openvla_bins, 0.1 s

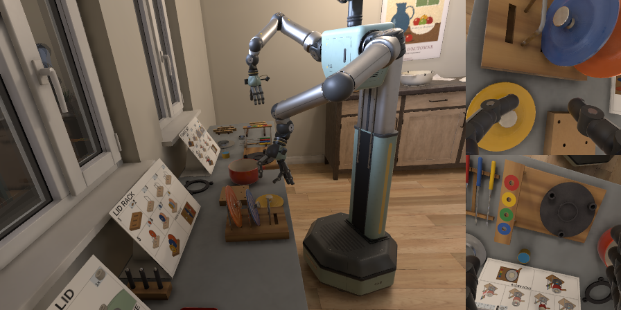R 137 -337 1614, 11 92 37, 24 34 -91, 126, tips 0 -75 145, 23 74 147, 0 74 147, -23 74 147. L 152 96 1142, -33 94 -10, -93 -34 -10, 49, tips 0 34 145, 23 -103 129, 0 -32 147, -23 -103 129. Base. Camera 686, -11 -92 -37

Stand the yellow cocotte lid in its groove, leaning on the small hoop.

128 128 128 128 128 128 255 128 128 128 128 128 128 128 128 128 128 128 128 128 131 133 120 140 126 98 128 128 128 128 128 128 128 128 128 128 128 128 128 128 128
